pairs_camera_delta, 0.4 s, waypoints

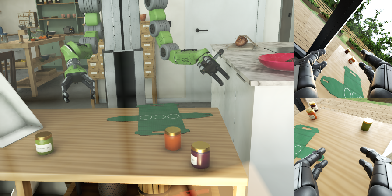R -278 -10 1162, 29 81 -51, -94 13 -32, 88, tips 18 -52 147, 18 51 147, -18 51 147, -18 -51 147. L 289 -104 1182, 3 41 -91, -78 -56 -27, 88, tips 18 52 147, 18 -52 146, -18 -52 146, -18 52 146. Base. Camera 419, -4 -96 -28

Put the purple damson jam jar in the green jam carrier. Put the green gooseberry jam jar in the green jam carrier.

R: position x=+0 y=+0 z=+0 grip=-1 thumb thumb_x=+0 thumb_y=+0 thumb_z=+0 index index_x=+0 index_y=+0 index_z=+0 middle middle_x=+0 middle_y=+0 middle_z=+0 ring ring_x=+0 ring_y=+0 ring_z=+0 | L: position x=-23 y=+31 z=+0 rotation rx=+12.6 ry=+18.5 rz=-14.5 grip=+1 thumb thumb_x=+0 thumb_y=+1 thumb_z=+1 index index_x=+0 index_y=+0 index_z=+0 middle middle_x=+0 middle_y=+0 middle_z=+0 ring ring_x=+0 ring_y=+0 ring_z=+0
